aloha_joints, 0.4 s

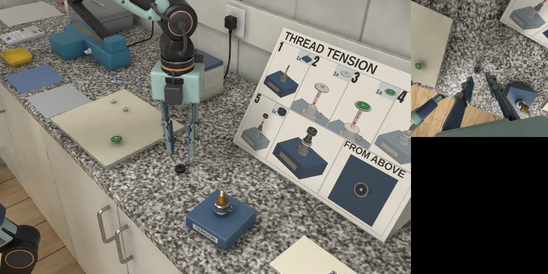R joints 19 48 23 83 -21 53 -62, 605 -48 85, 0 0 -100, 95 -31 0, 35. Torso joints 378. Base. Camera 551 -778 621, 12 81 -58, 99 -15 0
[0.337, 0.844, 0.395, 1.443, -0.371, 0.931, -1.089, 0.25, 0.378, 0.000, 0.000, 0.000]

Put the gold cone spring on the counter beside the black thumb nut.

[0.423, 0.896, 0.401, 1.225, -0.353, 1.094, -1.246, 0.25, 0.378, 0.000, 0.000, 0.000]
